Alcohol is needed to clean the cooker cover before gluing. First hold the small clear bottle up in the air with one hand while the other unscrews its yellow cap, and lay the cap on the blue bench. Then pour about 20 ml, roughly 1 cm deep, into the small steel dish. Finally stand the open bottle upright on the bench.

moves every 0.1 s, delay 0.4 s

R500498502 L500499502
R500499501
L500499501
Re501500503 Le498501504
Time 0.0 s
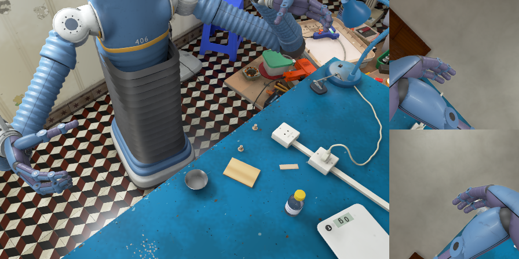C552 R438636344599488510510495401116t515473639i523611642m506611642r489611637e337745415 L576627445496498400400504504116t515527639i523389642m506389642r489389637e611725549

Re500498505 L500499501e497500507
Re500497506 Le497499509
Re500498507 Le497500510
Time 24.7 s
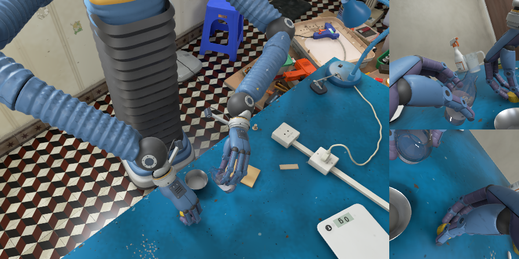C552 R496722349501600500574499432021t515523645i524556642m505561642r490553637e372615399 L523708370466568435475560576041t515485645i524427643m506429643r489435638e589694533

Rt500499500i500501500m500502500r500503500 L496502502496500486500
R500497502t500495500i500507500m500506500r500507500 L495503502495500484500
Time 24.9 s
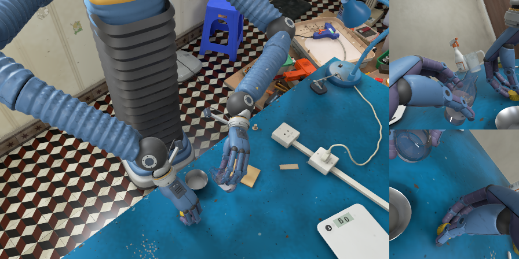C552 R496722349501600500574499432024t515521645i524558643m506562642r490553637e372615399 L524708370471570435478562576041t516485645i524427643m506429643r489434638e589695533

R500492502t500490500i500513500m500510500r500511500 L495505503495500484500
R499484501t500487499i499515500m500510500r500517500 L494506503495500484500e494506497
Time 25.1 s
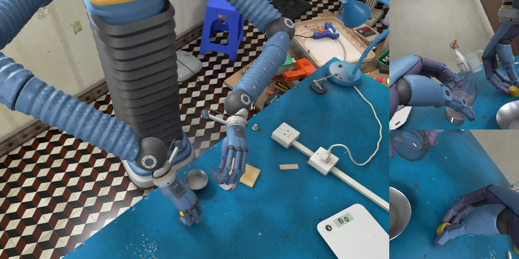C552 R496723349501600500574500432026t515520645i524559642m506562642r490554637e372615399 L524709371477570433484565574041t516484645i524427643m506429643r490435637e588696533

R499476502t500488499i499512500m500510500r500515500 L494505503495500483500t501478500i498519494r500501500
R494472507497500497500t500492499i499508500m500507500r500513500 L496507503495500483500
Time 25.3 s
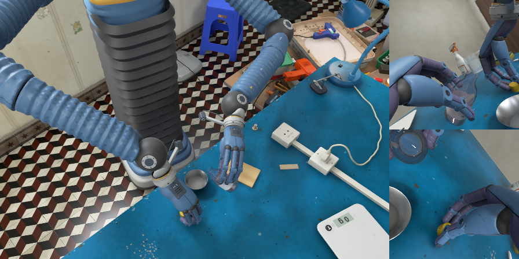C552 R496723349500600500574500432027t515519645i524560642m506564642r490556637e372615399 L523710371484570431491569572041t516484645i524427643m506429643r490435637e587697533

R486471513494500494500r500508500 L497510502495500484500
R479472519492500491500t500499500 L498507502496500485500t501472500i498520495m500511497r500503499
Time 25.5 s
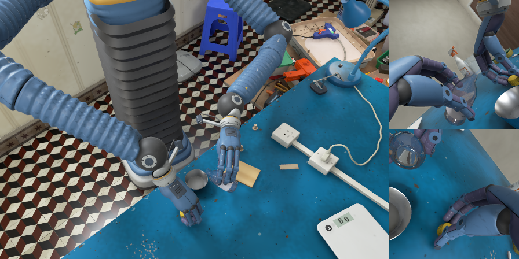C552 R496720349501600500574500432046t515511644i524571642m506572642r490566637e371613399 L522712371495569427502573569041t516484645i524427643m506429643r490435637e586699533

R475474522490500489500 L497503502496500487500
R473476524489500487500 L498499501497500490500
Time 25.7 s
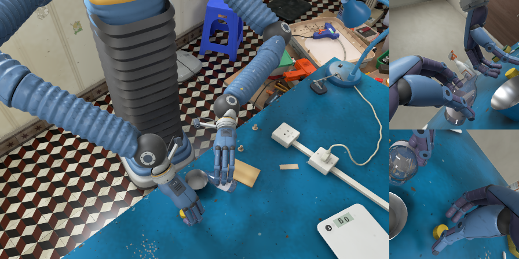C552 R496716350501600499574499433056t515506644i523576642m506576642r490574637e368611400 L522713371502567426510574567041t516484645i524427643m506429643r490435637e585700533

R473476525489500487500 L498499501498500492500
R474477524490500487500 L500497501498500494500
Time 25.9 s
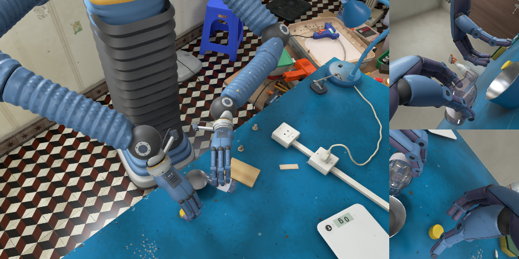C552 R491708354509599492573488433061t515503643i523579642m506579642r490579637e358610401 L522715371511563423520574564041t515484645i524427643m506429643r490435637e584702533

R476479523490500488500 L500498502499500496500
R481483518492500491500e465520513 L501498502499500498500
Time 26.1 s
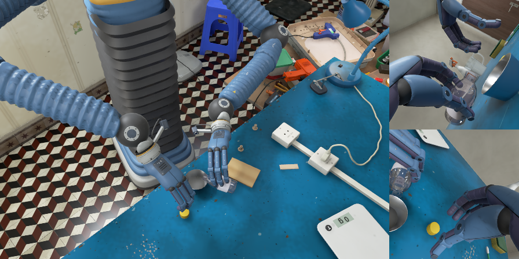C552 R486703358518597484571476434061t515504644i523579642m506579642r490580637e345615403 L522716371516560422526574562040t515483645i524427643m506429643r490435637e583703533

R488487514494499493500e476519510 L501498501499500499500e499500497
R492491511496499495500e479533509 Le498499498
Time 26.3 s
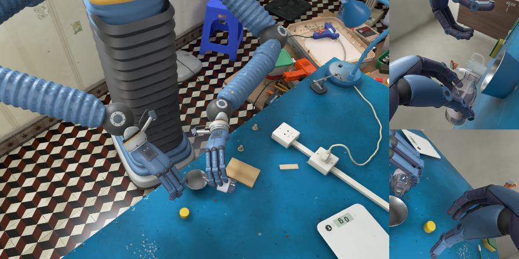C552 R481698363527593476569464437061t515504644i523579642m506579642r490580637e333621406 L521715371519558421530574561040t515483645i524427643m506429643r490435637e583703533

R493490508497500496500e483539509 L501494500499500499500
R493497505498500497500e488539508 L499500502500500498500
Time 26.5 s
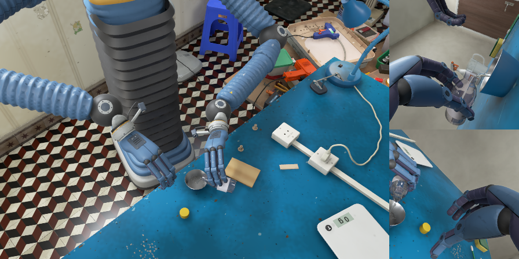C552 R476694366534589470565455439061t515504644i523579642m506579642r490580637e324625409 L521715371520557420531573560040t515483645i524427643m506429643r490435637e583703533

R496498503e493525505 L499499502500500498500
L500497502499500498500
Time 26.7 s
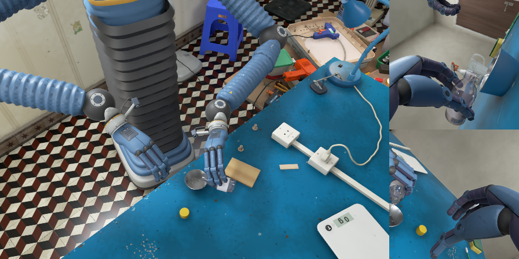C552 R475691368538587467564450441061t515504644i523579642m506579642r490580637e319631412 L522715371520556420532573560040t515483645i524427643m506429643r490435637e583702533

L501497502499500498500
R501498502 L501498502499500498500
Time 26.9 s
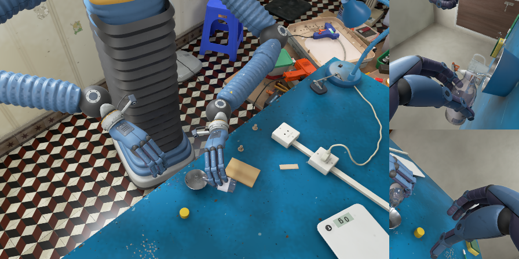C552 R473691369539586466563448442061t515504644i523579642m506579642r490580637e316639414 L522715371521556420532573560040t515483645i524427643m506429643r490435637e583702533

L500498501499500498500
L499498501499500498500
